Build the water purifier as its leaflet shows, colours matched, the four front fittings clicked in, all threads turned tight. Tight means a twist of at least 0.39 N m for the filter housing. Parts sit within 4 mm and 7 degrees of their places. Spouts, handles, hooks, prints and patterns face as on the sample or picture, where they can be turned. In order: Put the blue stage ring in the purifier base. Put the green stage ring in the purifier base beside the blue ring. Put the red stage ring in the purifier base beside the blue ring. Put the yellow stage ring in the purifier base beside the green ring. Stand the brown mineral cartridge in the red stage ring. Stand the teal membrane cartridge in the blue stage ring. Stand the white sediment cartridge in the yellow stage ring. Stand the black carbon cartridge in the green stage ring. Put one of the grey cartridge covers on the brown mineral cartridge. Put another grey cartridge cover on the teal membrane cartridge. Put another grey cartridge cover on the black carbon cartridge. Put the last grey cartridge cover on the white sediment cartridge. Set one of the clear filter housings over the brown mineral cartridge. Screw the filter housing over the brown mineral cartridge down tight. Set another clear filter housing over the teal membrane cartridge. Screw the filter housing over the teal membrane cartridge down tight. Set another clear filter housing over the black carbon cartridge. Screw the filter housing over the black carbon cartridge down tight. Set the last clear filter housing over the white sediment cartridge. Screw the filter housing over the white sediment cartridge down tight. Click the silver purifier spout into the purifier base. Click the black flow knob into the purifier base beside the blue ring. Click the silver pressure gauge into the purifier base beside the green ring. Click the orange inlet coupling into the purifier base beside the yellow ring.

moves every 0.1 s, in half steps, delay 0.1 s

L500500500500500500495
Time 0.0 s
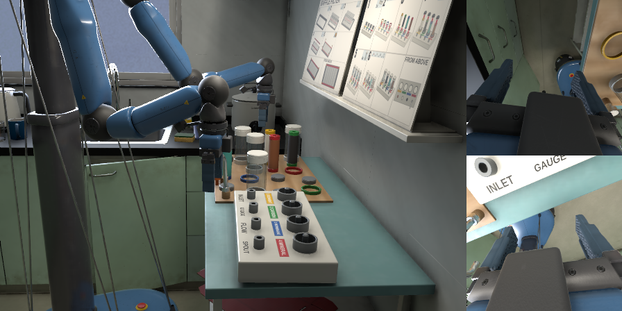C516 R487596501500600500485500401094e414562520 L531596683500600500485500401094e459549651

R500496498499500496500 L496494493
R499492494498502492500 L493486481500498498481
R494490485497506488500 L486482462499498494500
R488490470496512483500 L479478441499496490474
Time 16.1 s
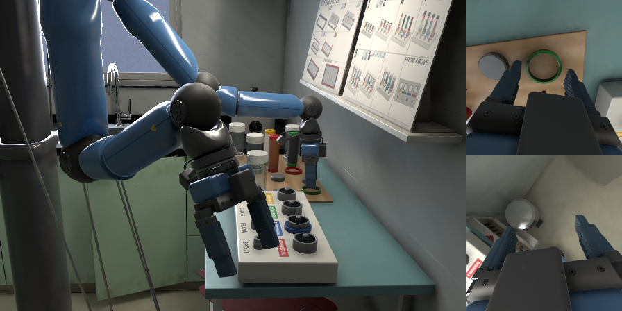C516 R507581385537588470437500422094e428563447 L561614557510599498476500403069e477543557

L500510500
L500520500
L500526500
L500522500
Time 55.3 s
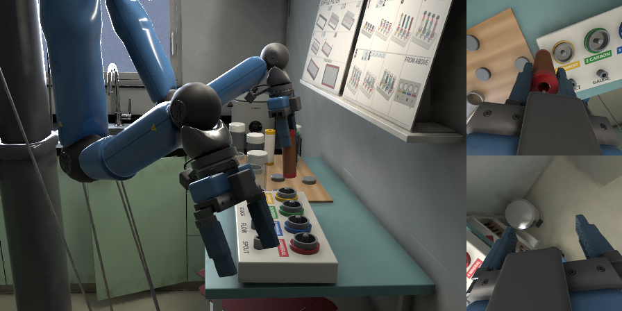C516 R507581385537588470437500422094e428563447 L538576525521597492451503413037e456555548

L501488396496506500500
L499490396500506504500
L499490396502508508500
L499490396502508508500
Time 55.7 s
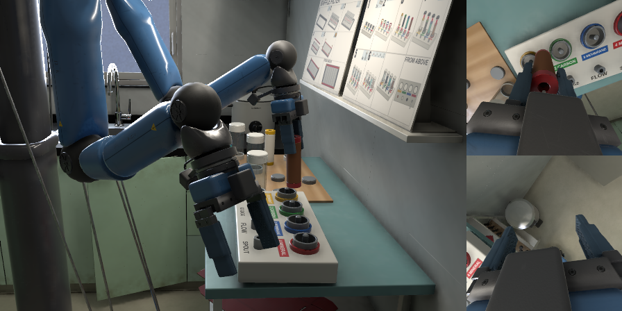C516 R507581385537588470437500422094e428563447 L538574501517598491447501415037e461551538

L499490396502506506500
L499488398500506504500
L499488398500506502500
L499488396500506500500
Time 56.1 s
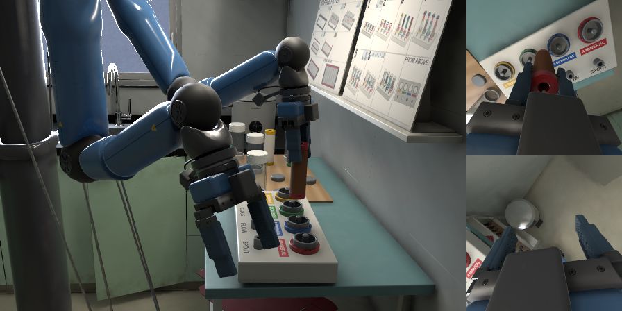C516 R507581385537588470437500422094e428563447 L538572478513599491443500418037e468543526

L501490396498506498500
L501492400498506500500
L502496408498506500500
L500512432
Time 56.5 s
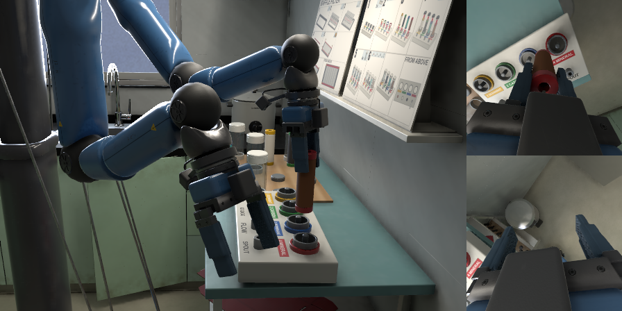C516 R507581385537588470437500422094e428563447 L538570455512599491439500421037e472533512

L501526458500504500500
L502528482
L500520496500502502500
L498512502
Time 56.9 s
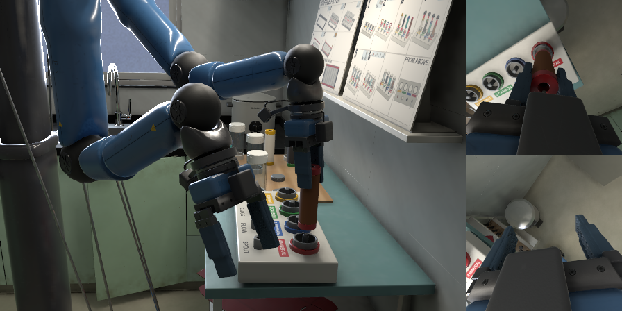C516 R507581385537588470437500422094e428563447 L539575447511599491437500422037e473527506

hold
hold
hold
L500502500
L500506500
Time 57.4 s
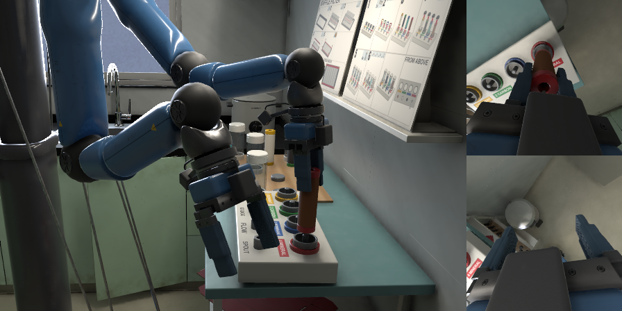C516 R507581385537588470437500422094e428563447 L538576447511599491437499422037e474526506

L500508500
L500508500
L500510500
L500510502
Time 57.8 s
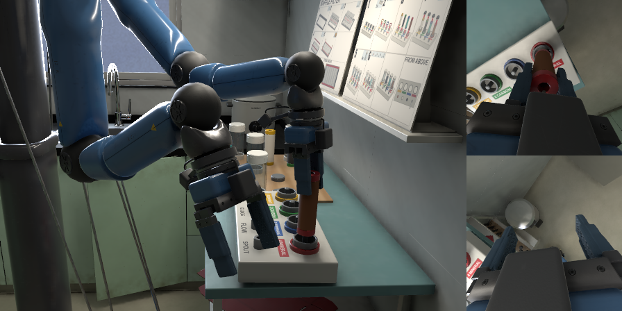C516 R507581385537588470437500422094e428563447 L539578447511599491437499422037e474526506

L500510502
L500510500
L498512500
L500514500
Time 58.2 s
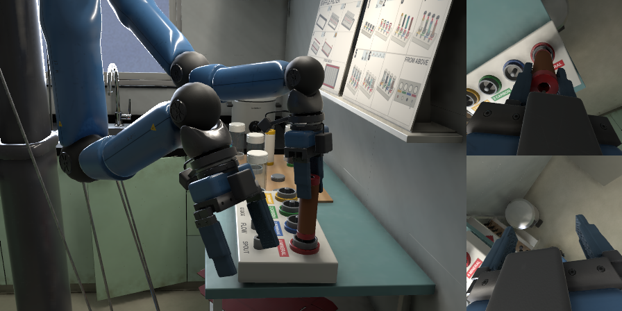C516 R507581385537588470437500422094e428563447 L539580447511599491437499422037e474526506

L500518500
L500518500
L500520500
L500522500
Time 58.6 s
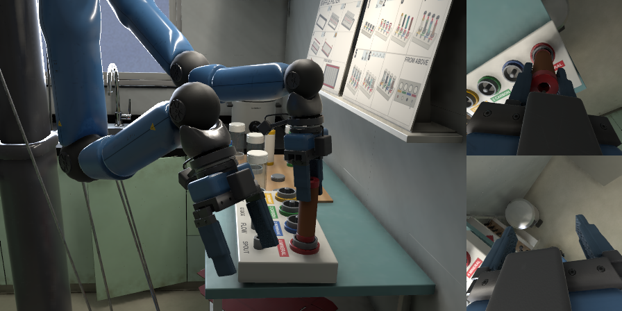C516 R507581385537588470437500422094e428563447 L539582447511599491437500422037e474526506

L500524500
L500524500
L500522500
L500522502
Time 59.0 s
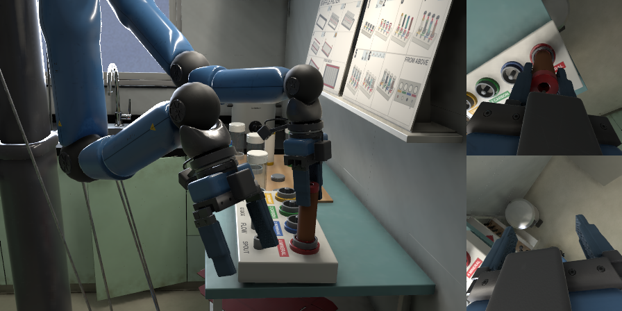C516 R507581385537588470437500422094e428563447 L539584447511599491437500422037e474526506

L498522502
L498522502
L496522502502500500500
L496524504
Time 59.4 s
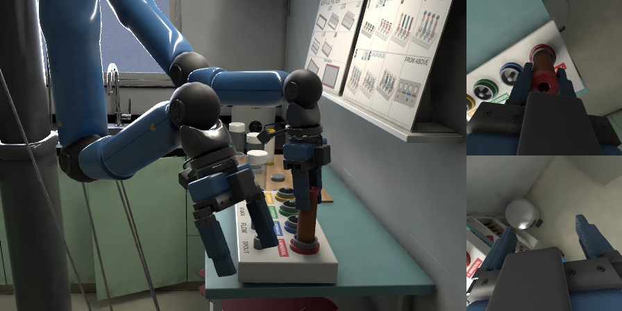C516 R507581385537588470437500422094e428563447 L539587447511599491437500422037e473527507

L496524504
L494530506
L494534506
L492540506
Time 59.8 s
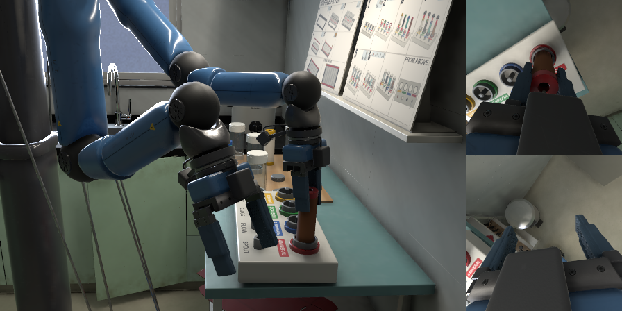C516 R506581385537588470437500422094e428563447 L538587447512599491437500422037e473527506

L492544508
L502502500500500502500
hold
hold
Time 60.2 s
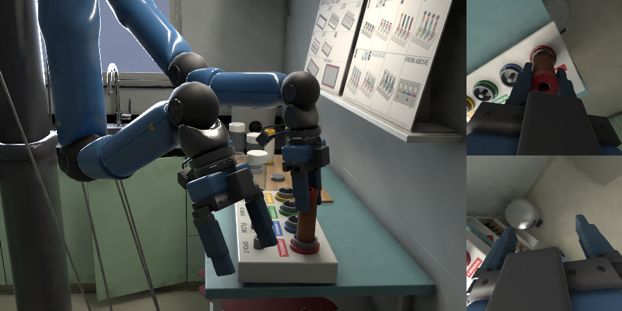C516 R506581385537588470437500422094e428563447 L539587447513599491437501422037e473527507

L500502500500500500500
hold
hold
L498502502500500502510
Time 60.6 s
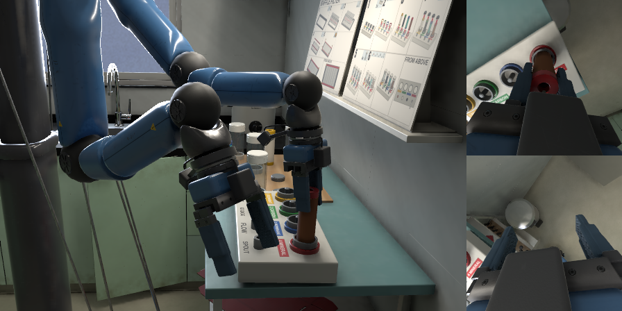C516 R507581385537588470437500422094e428563447 L539587447512599491437500422037e473527506

L498502502500500502508
hold
hold
hold
